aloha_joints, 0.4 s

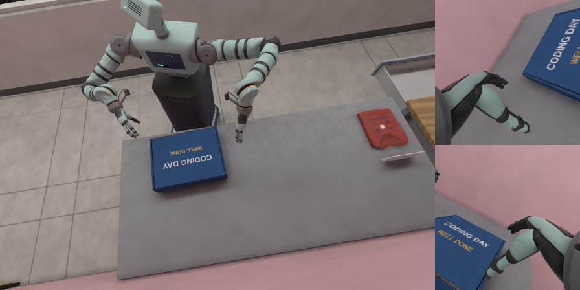R joints 56 47 -27 123 72 -73 73, 511 -46 1041, 14 54 -83, 87 34 37, 81, tips 13 -11 103, 18 88 105, 3 90 106. L joints 40 108 -20 106 121 -81 48, 465 439 1063, -14 0 -99, -99 -4 14, 81, tips 13 10 103, 18 -89 104, 3 -90 105. Torso joints 206. Base. Camera 896 464 1889, -38 -12 -92, -17 98 -6
[0.706, 1.887, -0.341, 1.845, 2.113, -1.416, 0.841, 1.00, 0.013, 0.010, 0.103, 0.018, -0.089, 0.104, 0.003, -0.090, 0.105, 0.975, 0.823, -0.474, 2.144, 1.258, -1.281, 1.278, 1.00, 0.013, -0.011, 0.103, 0.018, 0.088, 0.105, 0.003, 0.090, 0.106, 0.206, 0.000, 0.000, 0.000]

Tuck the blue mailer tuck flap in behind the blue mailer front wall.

done
